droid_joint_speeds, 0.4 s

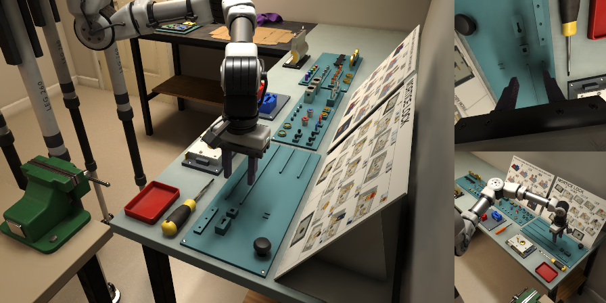R joints -25 101 99 94 79 81 24, 742 -196 80, -1 0 -100, -100 2 1, 44. Torso joints 624. Camera 967 -723 529, -36 75 -56, 91 42 -2

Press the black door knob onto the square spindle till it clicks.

[0.75, -0.17, 0.06, -1.14, 0.00, 0.11, 0.37, 0.60, 0.000]
